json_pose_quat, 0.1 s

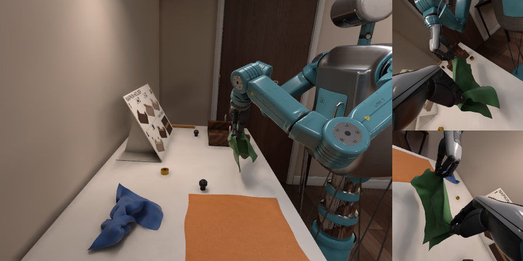R 432 -92 180, 0 0 -100, 87 50 0, 0, tips 15 38 125, 20 52 126, 3 52 126. L 462 96 181, 0 0 -100, -3 100 0, 0, tips 14 -38 125, 18 -51 126, 4 -52 125. Base. Camera 605 895 436, 0 -95 -30, -100 -2 4
{"right": {"position": [0.432, -0.092, 0.180], "rotation": [0.000, 0.500, 0.866, -0.001], "gripper": 0.000, "thumb": [0.015, 0.038, 0.125], "index": [0.020, 0.052, 0.126], "middle": [0.003, 0.052, 0.126]}, "left": {"position": [0.462, 0.096, 0.181], "rotation": [0.002, -0.015, 1.000, 0.000], "gripper": 0.000, "thumb": [0.014, -0.038, 0.125], "index": [0.018, -0.051, 0.126], "middle": [0.004, -0.052, 0.125]}, "base": [0.000, 0.000, 0.000]}

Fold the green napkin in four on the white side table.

{"right": {"rotation": [-0.001, 0.500, 0.866, -0.002], "thumb": [0.017, 0.059, 0.117], "index": [0.020, 0.040, 0.121], "middle": [0.004, 0.046, 0.122]}, "left": {"rotation": [-0.001, -0.016, 1.000, 0.000], "thumb": [0.017, -0.059, 0.117], "index": [0.019, -0.037, 0.119], "middle": [0.005, -0.046, 0.122]}}
